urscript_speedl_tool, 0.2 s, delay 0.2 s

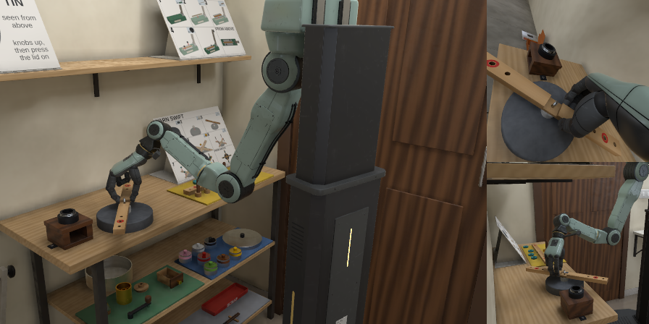R -399 607 1459, -1 100 -3, -98 -1 -18, 28, tips 20 33 148, 30 80 150, 8 80 150, -13 51 67. Base. Camera 1504, 1 30 95, 100 -2 0

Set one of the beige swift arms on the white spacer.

speedl(in_tool([0.000, 0.000, 0.000, 0.00, 0.00, 0.00]), a=5)
rq_move(189)
set_thumb([-0.003, -0.046, 0.013])
set_index([0.003, 0.030, 0.007])
set_middle([0.000, 0.028, 0.008])
set_ring([0.000, 0.000, 0.000])
set_base([0.000, 0.000, 0.00])
